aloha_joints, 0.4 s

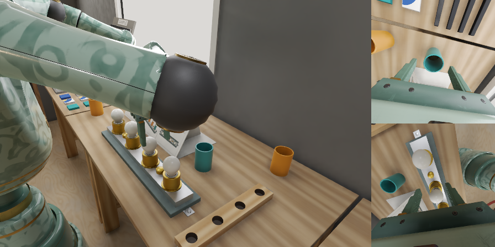R joints 75 48 -88 121 -141 103 137, 377 -190 953, 0 0 -100, -99 12 0, 60. L joints 89 41 -112 64 119 -76 -46, 556 354 909, 1 0 -100, 100 0 1, 80. Torso joints 390. Base. Camera 105 -676 1298, 54 70 -48, 80 -60 2
[1.559, 0.719, -1.962, 1.123, 2.079, -1.327, -0.811, 0.72, 1.302, 0.841, -1.537, 2.107, -2.457, 1.805, 2.396, 0.54, 0.390, 0.000, 0.000, 0.000]

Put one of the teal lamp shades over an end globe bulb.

[1.560, 0.719, -1.963, 1.125, 2.078, -1.327, -0.810, 0.72, 1.294, 0.897, -1.534, 2.115, -2.447, 1.783, 2.359, 0.54, 0.390, 0.000, 0.000, 0.001]
